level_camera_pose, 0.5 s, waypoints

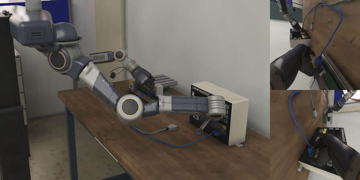R 333 640 1328, 59 74 33, -52 3 86, 31, tips 15 15 124, 15 78 126, 6 44 74, -10 41 63, -22 39 57. L 76 617 1744, 58 76 29, -37 -7 93, 32, tips 15 -15 124, 15 -79 125, 6 -43 73, -10 -41 64, -22 -39 58. Base. Camera 702, 0 33 94, 100 1 0
R583660582559574533448503586031t500500500i500500500m500500500r500500500l500500500 L519654686558576529463493593032t500500500i500500500m500500500r500500500l500500500 B500500500

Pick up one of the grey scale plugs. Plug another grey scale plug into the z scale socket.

R570651584558575532450502587031t501499500i500501500r500500502l500500502 L500647699558576529460495591031r500501502l500500501
